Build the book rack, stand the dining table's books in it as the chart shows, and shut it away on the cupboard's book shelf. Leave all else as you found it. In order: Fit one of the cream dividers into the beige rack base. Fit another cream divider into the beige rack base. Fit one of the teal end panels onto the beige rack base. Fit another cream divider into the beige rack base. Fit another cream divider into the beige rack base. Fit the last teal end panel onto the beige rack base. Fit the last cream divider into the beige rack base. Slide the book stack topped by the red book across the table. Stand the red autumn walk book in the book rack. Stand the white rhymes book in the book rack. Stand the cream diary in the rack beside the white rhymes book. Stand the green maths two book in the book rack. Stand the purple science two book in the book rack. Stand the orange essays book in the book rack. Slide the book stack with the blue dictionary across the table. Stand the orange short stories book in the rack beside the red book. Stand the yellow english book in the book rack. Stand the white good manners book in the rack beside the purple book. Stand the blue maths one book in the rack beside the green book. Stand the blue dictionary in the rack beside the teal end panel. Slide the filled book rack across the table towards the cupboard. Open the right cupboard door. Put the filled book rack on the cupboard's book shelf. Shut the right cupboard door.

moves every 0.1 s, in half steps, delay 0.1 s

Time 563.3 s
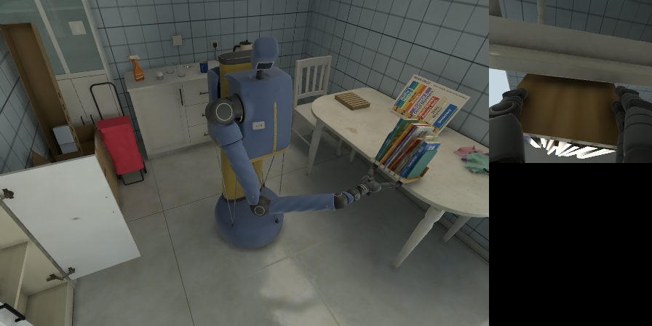C540 R707745526587479545455508589152t500409677i515590678m485590678e524780494

hold
hold
Rt500498499
hold
Rt500498499
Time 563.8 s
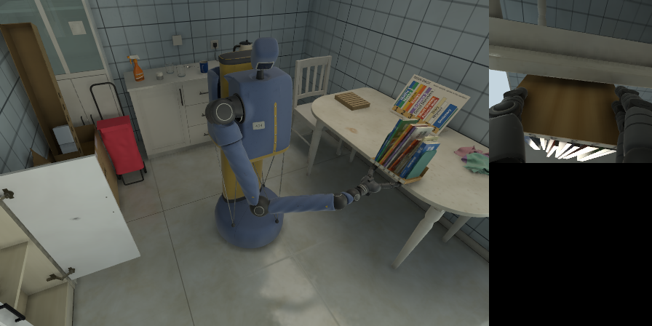C540 R706745525587479545456508589152t500409677i515590678m485590678e523781494

R499490502t500498499
R497498501507500504500
R497510498504500505500t500498499m500498500
R497520498503500506500t500498499
R497522498502500508500
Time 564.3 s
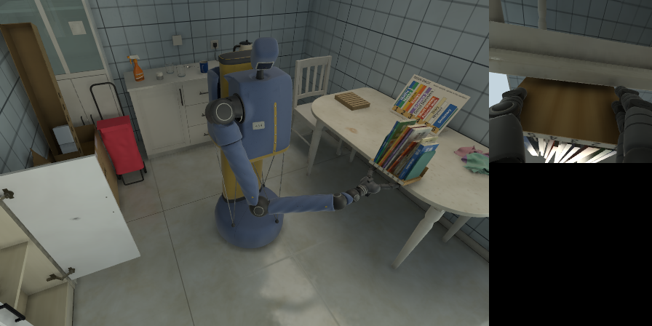C540 R706748525587481545456508589152t500409677i515590678m485591678e523781494

R498514499499500511500t500497499
R498504499494500515500e502492488
R498496499492500518500
R498500499489502519500m500497502
R503504502491504516500
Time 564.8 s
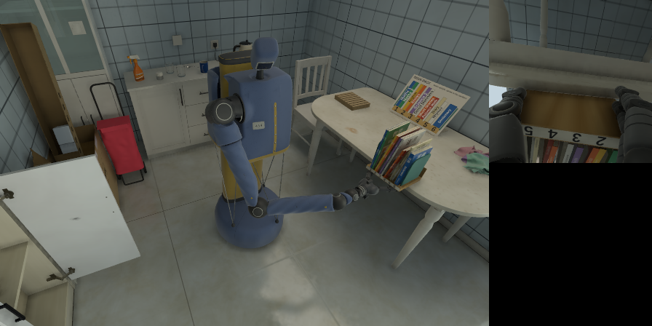C540 R705754525589494546455508589152t500408677i515590678m485591678e521780491

R512506507494504510500
R518504513496506507500
R521504512
R513502510500504504500t500501500
R506500506
